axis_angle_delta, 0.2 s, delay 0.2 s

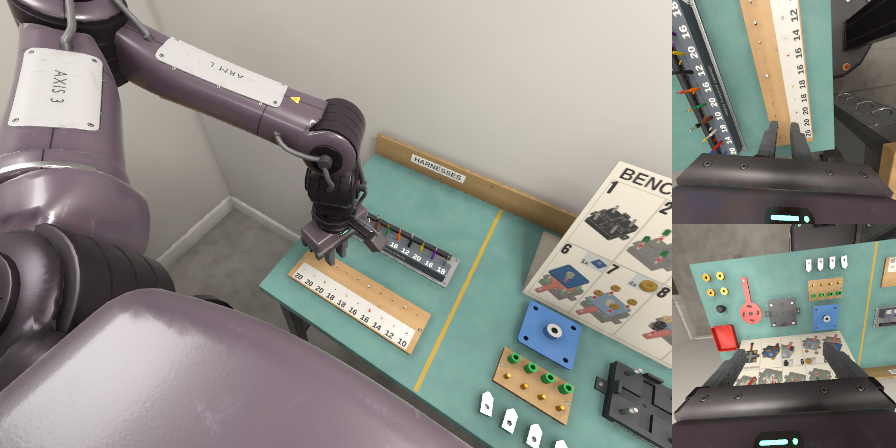R 482 -353 322, 0 0 -100, 0 100 0, 110. L 369 221 102, 1 0 -100, -97 24 -1, 17. Base. Head 35 54. Camera 115 41 643, 47 33 -81, 57 -82 0

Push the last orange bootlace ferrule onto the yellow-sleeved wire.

right position: 0.0 0.1 0.0; rotation: -0.75 -0.67 -0.02 0.1
left position: -2.4 1.7 -6.6; rotation: 0.46 0.89 -0.03 0.3
base: 0.0 0.0 0.0
head: -0.1 0.0
